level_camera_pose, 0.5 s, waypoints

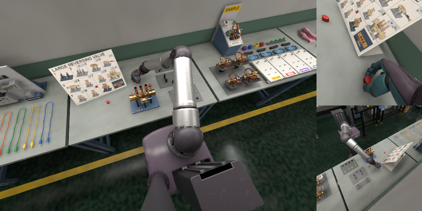R -188 813 656, 0 100 0, -92 0 39, 22, tips 15 28 125, 24 64 126, 6 66 125, -10 40 66, -22 39 60. Base. Camera 823, 0 89 46, 100 0 0
R453703414500600500408500539022t500500500i500500500m500500500r500500500l500500500 B500500500

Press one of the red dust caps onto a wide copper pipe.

R453703414500600500408500539004t500510498i499492499m500496500r500500499
